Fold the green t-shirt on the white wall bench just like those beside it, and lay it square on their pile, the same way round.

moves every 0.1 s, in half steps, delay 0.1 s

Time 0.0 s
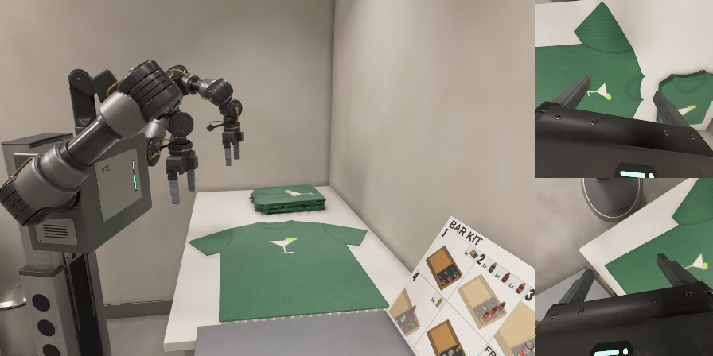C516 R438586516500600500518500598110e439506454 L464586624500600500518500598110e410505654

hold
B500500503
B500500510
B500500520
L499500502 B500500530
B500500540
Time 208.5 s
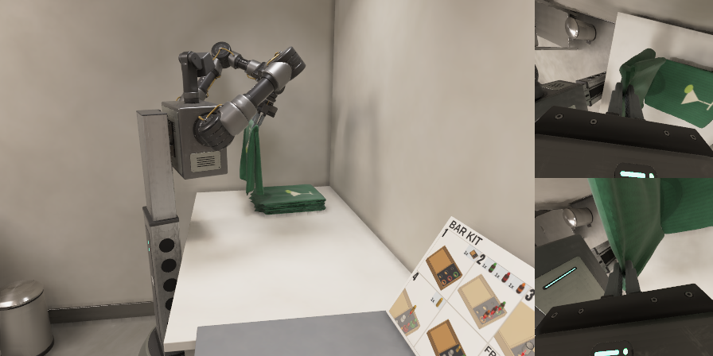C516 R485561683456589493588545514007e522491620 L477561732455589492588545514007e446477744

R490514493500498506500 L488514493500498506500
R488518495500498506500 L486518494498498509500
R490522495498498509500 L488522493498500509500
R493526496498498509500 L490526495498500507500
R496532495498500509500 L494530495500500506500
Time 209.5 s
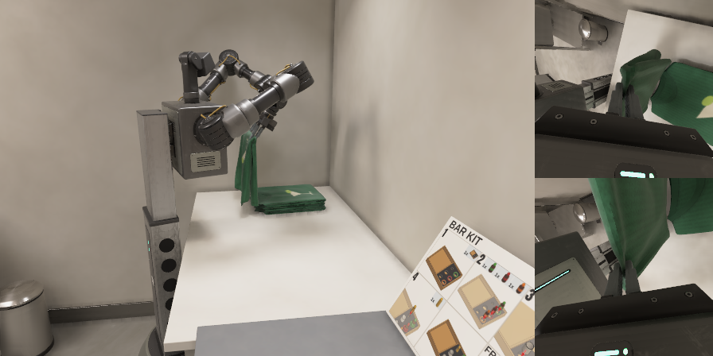C516 R482576681445583490582556515007e530505622 L473576730445583490582556515007e455488750

R522526504 L522528504
R533524505 L533526505499500498500
R539524505499500498500 L537524506
R537524506 L537524506501500498500
R533524505501500496500 L533524505
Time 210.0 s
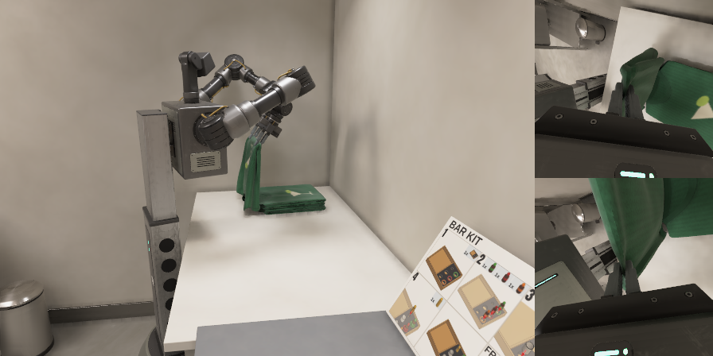C516 R489583682445583490582555514007e531508623 L480583731445583490582556514007e462493747

R531524506 L531524506501500496500
R531524506501500496500 L530524504
R531524506501500496500 L531524506501500496500e519514488
R533524505503500495500 L533524505503500495500
R532524503503500495500 L533524505502500493500
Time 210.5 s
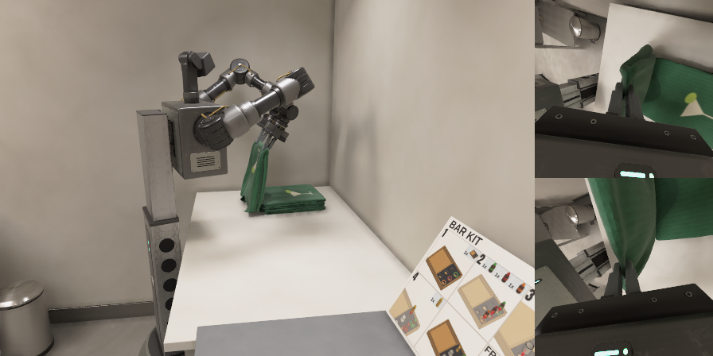C516 R498589684448585491584552514007e531510625 L489589733448585490584553515007e468498744

R530522504500500494500 L532524503500500494500
R531522506500500494500 L531522506500500494500
R531524508502500493500 L529524506502500493500
R533524505502500493500 L531524506502500493500
R532524503502498493500 L533524505502500491500
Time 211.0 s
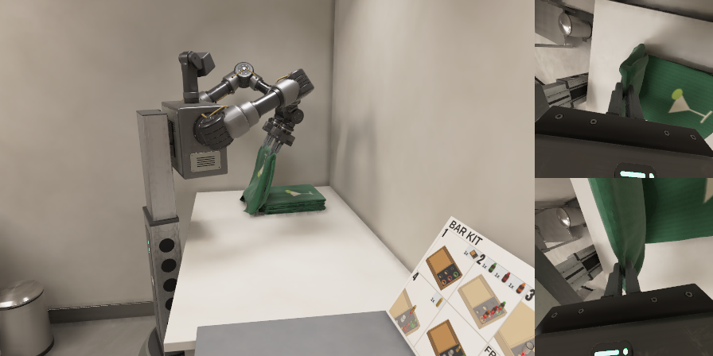C516 R506596685453588492587548515007e530511627 L497595734453588492586548515007e472503743

R532524503502498491500 L533524505502500491500e514528506
R531524506502500491500 L531524506502500491500e514530506
R529524508502500493500 L529526506500500494500
R531526506500500494500 L531526506502500493500
R530524504500500494500 L530526504502500493500
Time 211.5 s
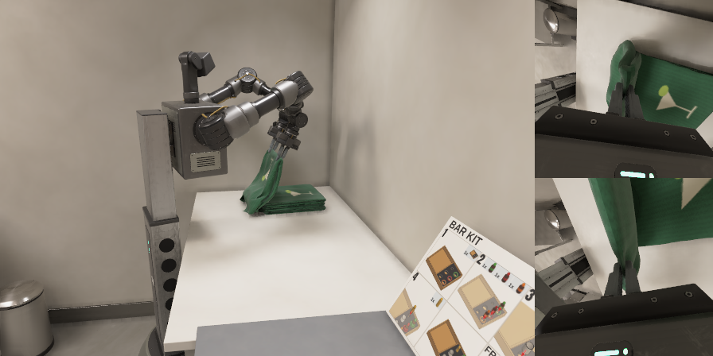C516 R514602687458591493589542516007e530514630 L505602736458591492589542515007e476510743

R528526502502500491500 L530524502502500493500
R528526504502500491500 L528526504502500491500
R528526504502500491500 L528526504502500491500
R529526506502500493500 L529528506502500491500e510534507
R528528504502500493500 L529528506502500491500
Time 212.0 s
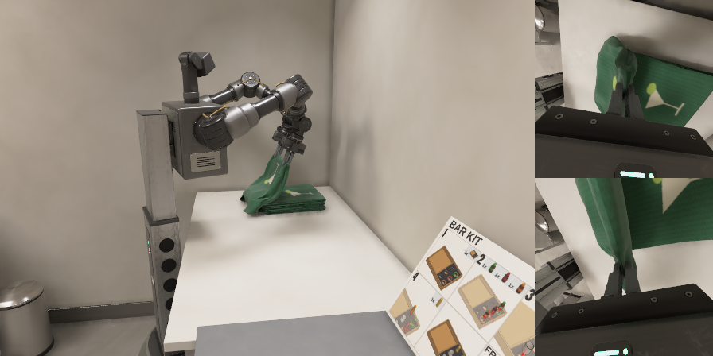C516 R522609688465593494592536516007e530517633 L513609737464593494592536516007e479516743

R528528504502500491500 L526528505502500491500
R526528505502500491500 L526528505502500491500
R526528505502500491500 L526528505502500491500
R528528504502500491500 L528528504502500491500
R528528504502500491500 L528528504502500491500e509532502
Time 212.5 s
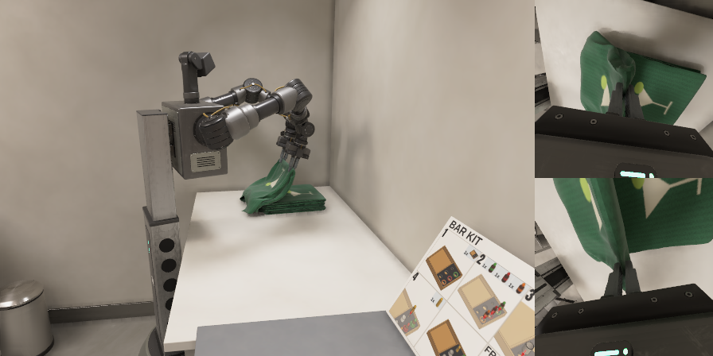C516 R529616689471596495594530516007e529522636 L520616738471596495594529516007e482523743

R529528506502498491500 L528528504502500491500
R528528504501500489500e504528507 L528530504502500491500
R526528505501500489500e506528505 L528528504502500491500
R528528504504500491500e506528505 L528528504502500491500
R528528504502500491500e504528505 L528526504502500491500e506534500
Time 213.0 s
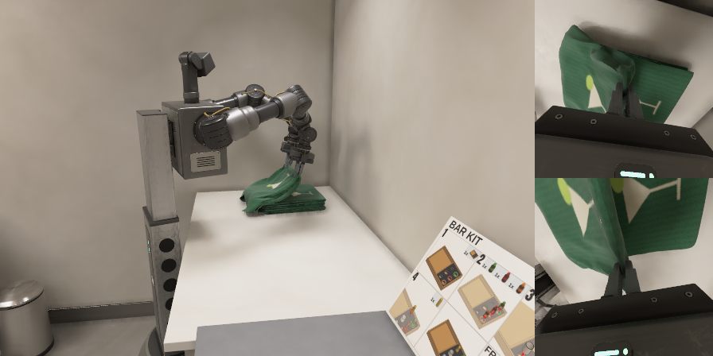C516 R536623690478597496596523516007e530527637 L527623740477597496596523517007e484529742

R528528504502500491500e502526506 L528528504502500491500
R529528506502500491500e500528508 L528528504502500491500
R529526506502500491500e500532508 L528528504502500491500
R528526504502500491500e502532506 L528526504502500491500
R528528504502500491500e498530509 L528526504502500491500e506538492
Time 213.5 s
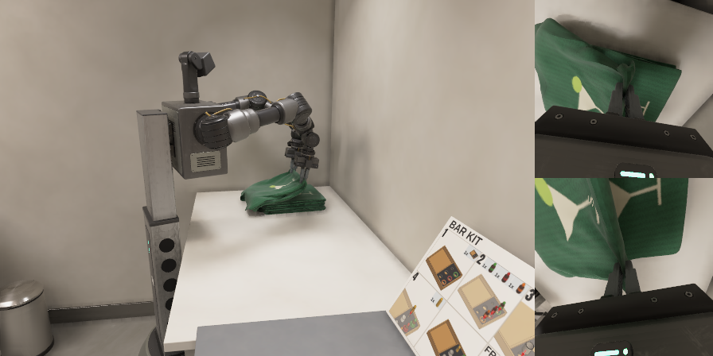C516 R544631692485599498597515517007e530536640 L535631741485599497597515517007e487538740

R528528504502500491500e500532506 L528528504502500491500
R529526506502500491500 L529528506502498491500
R531526506502500491500 L531526506502500491500
R531526506501500489500e495532510 L530526504502500491500e508536479
R530526504501500489500e495534510 L530526504503500489500
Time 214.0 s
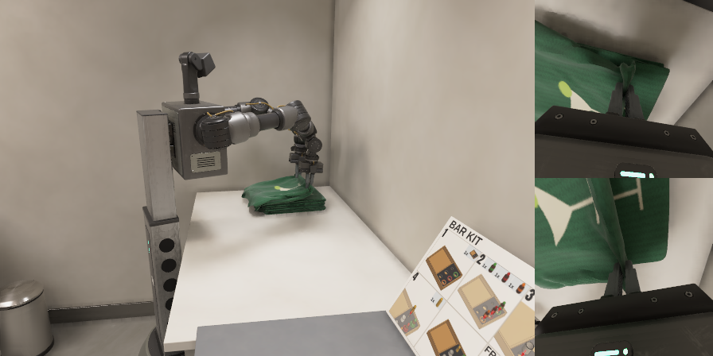C516 R551638693491600499598509517007e529542642 L541637742491600498598509518007e488546737

R528524504503500489500e497530503 L530524504503500489500
R526522505503500489500e499528502 L528522504503500489500
R524518505503500489500e497522503 L526518503501500489500
R522518504501500489500e496518507 L522518504501500489500
R522512504502500491500 L520512505502500491500
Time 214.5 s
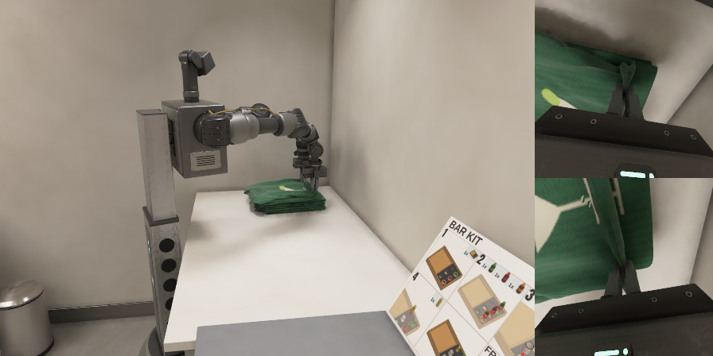C516 R558644694501600501599499517007e528551644 L549644743501600500598499518007e489553734

R518510503500500494500 L518512505502500493500
R518506503500500494500 L518506503502500493500
R513508502500500494500 L513508502
R511506501 L511508501501500496500
R509506502501500498500e499516498 L509508502
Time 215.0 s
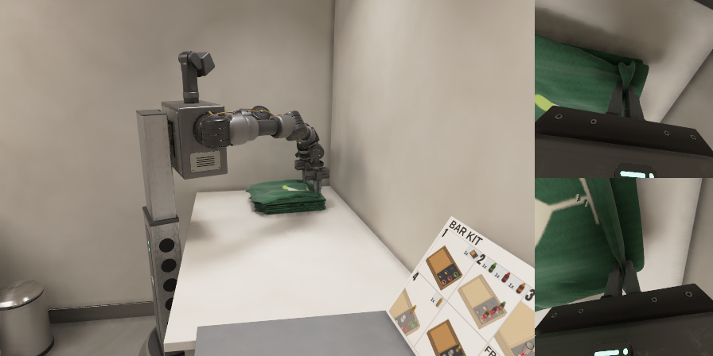C516 R562646695506600501598493517007e527553645 L553646744506600501598494518007e490556732

Re502512499
hold
hold
hold
hold
R504504501499500498500 L507508502499500498500
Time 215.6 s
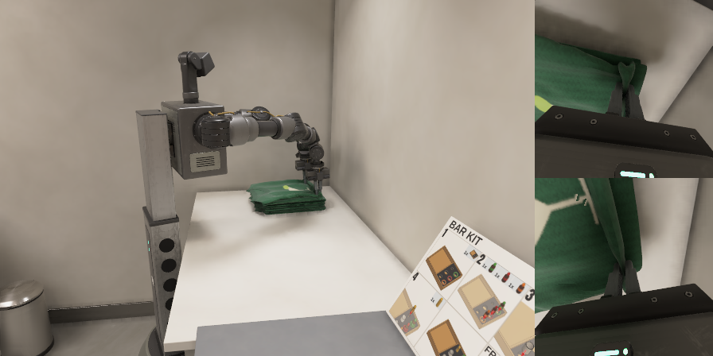C516 R562646695507600502598493517007e527554645 L553646744507600501598493518007e490556732

R507506502499498496500 L509508502499500496500
R509506504501498496500 L511510503500502494500
R510508505500500494500 L512512505500502494500
R512508505 L514512504500500494500
R510508505501500496500 L514512504
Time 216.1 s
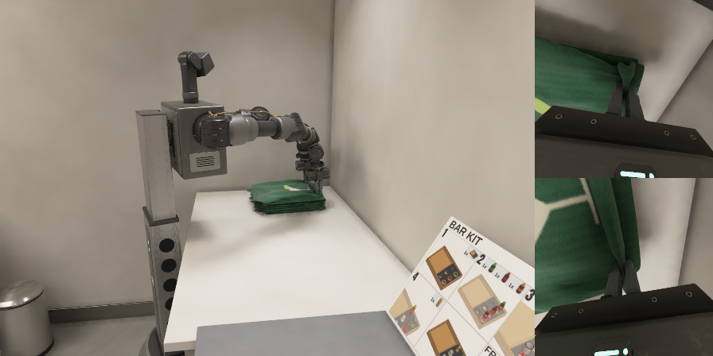C516 R564646695510599502598490517007e526555646 L555646745510600501598490517008e489556734

R509508504501500496500 L512512505501500496500
R509508504 L509512504
L507512504
hold
hold
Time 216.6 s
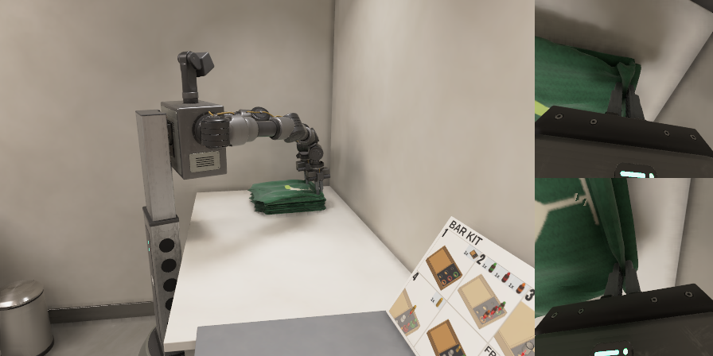C516 R564646696512599502598488517007e526555646 L556646745512599502598488517008e489557734

hold
R505508503500500500510 L505512503500500500509
hold
hold
hold
R502502499501500498510 L502506501501500498510
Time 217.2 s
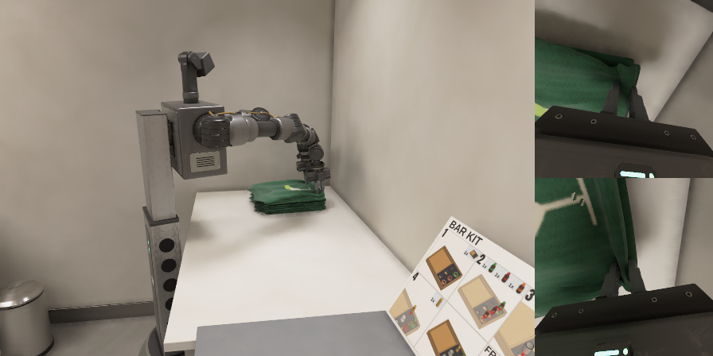C516 R565647696512599502598488517017e526555646 L557647745511599501598488517017e490557733

R504502501501500496500 L507506502501500496500
R509500504501500496511 L509504502500500494511
R511496503500500494500 L511500503502500491500
R511492503502500493510 L509496504502500493511
R516486504502500491500 L513490502502500493500
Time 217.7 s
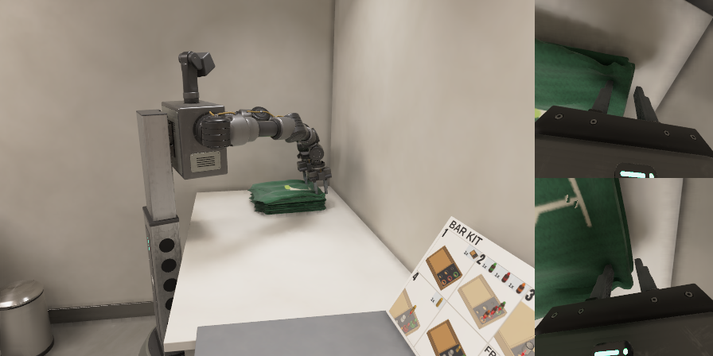C516 R567646696516599503597484517045e527554645 L559646746517599503597483517044e489555736

R513482502502500491506 L513486502500500494506
R513476502502500493500 L513476502500500492500
R511470501500500494500 L511470503502500491500
R509466502500500494500 L509466502
R504466501 L504468501501500496500
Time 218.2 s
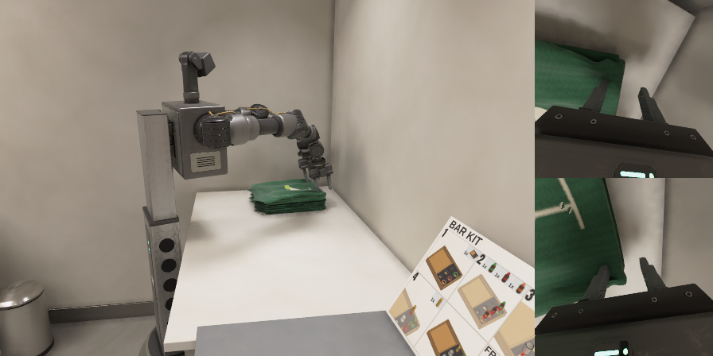C516 R570641697522598504596478517054e528550644 L562641746522597504596477517054e487552739

R504468499 L502468499
R502472499 L500472500
R496478501 L498478501
R496486501 L498486501
hold
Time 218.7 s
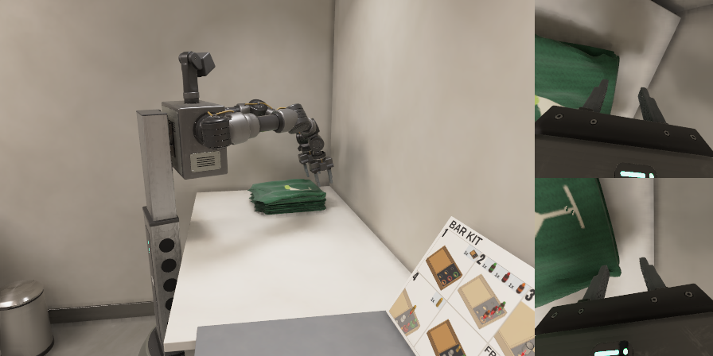C516 R571633697523597504596476517054e529544642 L562633746524597504595475517054e486546742

R499498498
L500500500
hold
hold
hold
R498498499 L498496499501500502500
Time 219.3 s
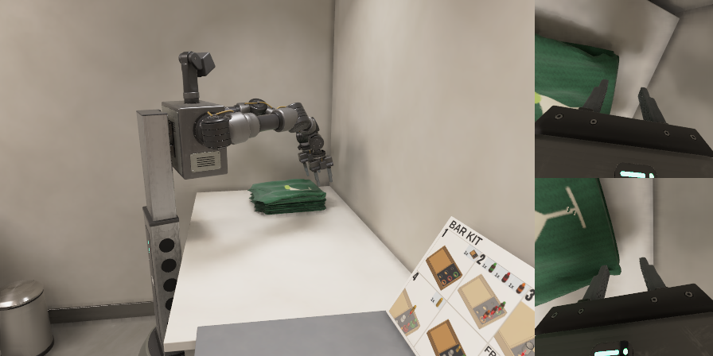C516 R571632697523597504596476517054e529544642 L562633746524597504595476517054e486546742

R496494499 L495492497499500502500
R493486496501500502500 L490486495499500504500
R488480495501500504504 L486480494500500506504
R484472494502500506500 L481472491498500509500
R479466492502500508500 L478466490497500511500
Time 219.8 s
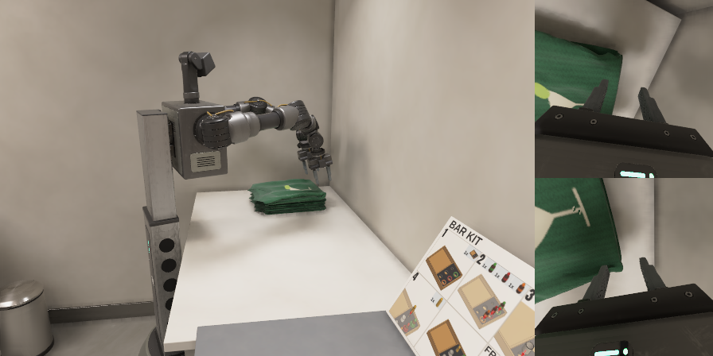C516 R568629696521598505596478517058e531540640 L560629745520598503596480517058e486543742

R474460489501500510500 L472460489498500513500
R472456489501498512506 L468456489498500515506
R466454489501498512500 L463452488496500516500
R465450487501500512500 L461450486497500518500
R463452486503500512500 L461450486498500515500
